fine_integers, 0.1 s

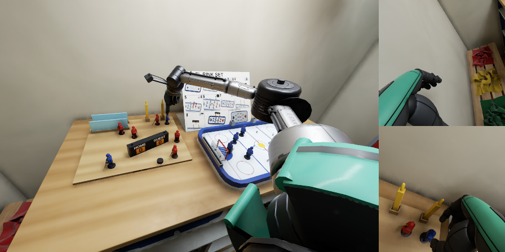R 626 -467 95, 5 7 -100, 77 -63 0, 21, tips 15 22 125, 15 72 125, 6 43 74, -10 40 66, -21 40 59. L 314 462 233, 0 0 -100, -100 0 0, 96, tips 15 12 123, 21 -106 124, 4 -106 125, -13 -107 122, -28 -104 102. Base. Head -46 29. Camera 126 -66 439, 54 -63 -56, -71 -70 10
62637,-46729,9535,-28019,-13245,-1221,2052,1526,2197,12467,1544,7175,12514,626,4322,7439,-1003,3986,6619,-2113,3958,5911,31379,46234,23330,22202,-22218,5,9600,1502,1201,12308,2111,-10567,12423,396,-10621,12530,-1255,-10690,12154,-2815,-10438,10221,0,0,0,-7991,5008

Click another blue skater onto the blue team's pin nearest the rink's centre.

62617,-46741,8535,-28032,-13259,-1253,2041,1572,2155,12465,1530,7170,12510,617,4366,7415,-1008,3978,6621,-2084,3956,5905,31408,46283,23287,22200,-22216,7,9600,1502,1201,12308,2111,-10567,12423,396,-10621,12530,-1255,-10690,12154,-2815,-10438,10221,0,9,2,-7961,5000
